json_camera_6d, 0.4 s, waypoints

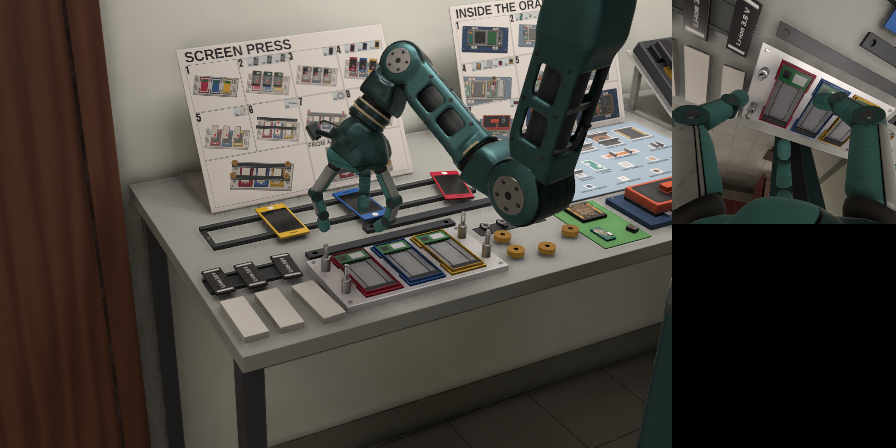R 34 -10 1378, 0 89 46, 94 -15 30, 78, tips 0 -54 153, 41 23 152, -35 20 148. Base. Camera 1596, 1 -89 -46
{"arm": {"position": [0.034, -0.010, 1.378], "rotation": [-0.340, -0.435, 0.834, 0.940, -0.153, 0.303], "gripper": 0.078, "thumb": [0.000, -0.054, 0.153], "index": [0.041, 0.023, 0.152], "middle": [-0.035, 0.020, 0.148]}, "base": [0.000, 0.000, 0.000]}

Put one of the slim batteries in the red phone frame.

{"arm": {"position": [-0.018, -0.012, 1.379], "rotation": [-0.517, -0.393, 0.761, 0.856, -0.231, 0.463], "gripper": 0.054, "thumb": [0.000, -0.037, 0.144], "index": [0.029, 0.017, 0.139], "middle": [-0.028, 0.016, 0.137]}, "base": [0.000, 0.000, 0.000]}
